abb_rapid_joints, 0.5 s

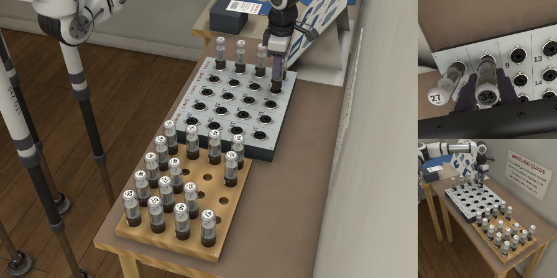R joints -66 96 88 94 85 92 153, 756 175 117, 1 1 -100, -2 -100 -1, 29. Torso joints 613. Base. Camera 879 -885 861, -21 69 -69, 96 28 -1
MoveAbsJ [-65.7,95.8,87.7,93.6,84.9,91.6,152.7], vmax, fine, tool0;
g_MoveTo 29.5;
Set_torso [613.0];
Set_base [0.0,0.0,0.0];

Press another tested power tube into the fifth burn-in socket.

MoveAbsJ [-65.7,95.3,88.2,93.8,85.5,91.0,152.7], vmax, fine, tool0;
g_MoveTo 21.5;
Set_base [0.0,-0.1,0.0];
